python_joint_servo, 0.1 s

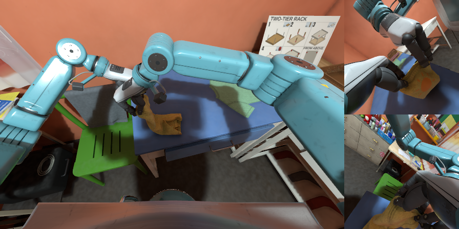R joints 91 7 -81 94 84 -62 -4, 407 128 970, 1 -1 -100, 0 100 -1, 0, tips 15 31 124, 21 46 124, 4 46 125. L joints 57 37 -35 95 97 -80 -48, 495 128 962, 1 -27 -96, -3 96 -27, 0, tips 16 -41 124, 21 -57 126, 4 -55 125. Torso joints 270. Base. Head 0 55. Camera 155 -1 1314, 57 0 -82, 0 -100 0
right.servo_j([1.582, 0.114, -1.415, 1.647, 1.471, -1.089, -0.070])
right.gripper.move(0.000)
right.move_thumb(0.015, 0.031, 0.124)
right.move_index(0.021, 0.046, 0.124)
right.move_middle(0.004, 0.046, 0.125)
left.servo_j([0.991, 0.646, -0.610, 1.666, 1.694, -1.396, -0.832])
left.gripper.move(0.000)
left.move_thumb(0.016, -0.041, 0.124)
left.move_index(0.021, -0.057, 0.126)
left.move_middle(0.004, -0.055, 0.125)
torso.move(0.270)
base.move(0.000, 0.000, 0.000)
head.move(-0.001, 0.959)

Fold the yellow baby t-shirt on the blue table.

right.servo_j([1.610, 0.216, -1.325, 1.741, 1.543, -1.107, -0.078])
right.move_thumb(0.019, 0.065, 0.109)
right.move_index(0.018, 0.025, 0.113)
right.move_middle(0.006, 0.035, 0.119)
left.servo_j([1.096, 0.598, -0.620, 1.685, 1.692, -1.431, -0.709])
left.move_thumb(0.020, -0.073, 0.107)
left.move_index(0.019, -0.031, 0.114)
left.move_middle(0.004, -0.046, 0.120)
torso.move(0.272)
head.move(-0.002, 0.958)
